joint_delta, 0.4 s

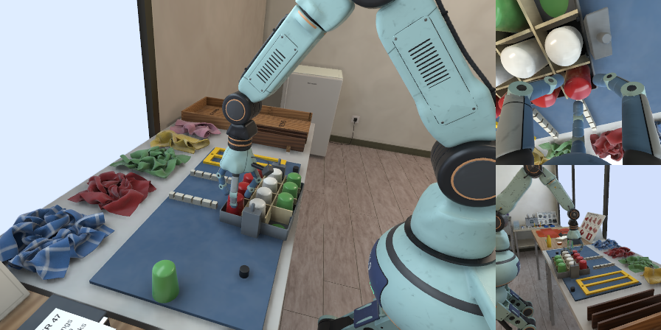R joints 8 26 112 2 34 -48, 435 -65 886, 0 0 -100, 78 63 0, 51, tips 0 -33 146, 29 17 147, -29 16 146. Torso joints 271. Base. Camera 265 562 1331, 20 -86 -47, -96 -26 8

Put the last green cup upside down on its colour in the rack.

R458468488494542576501t500499501i500500500m500500500 B500500500
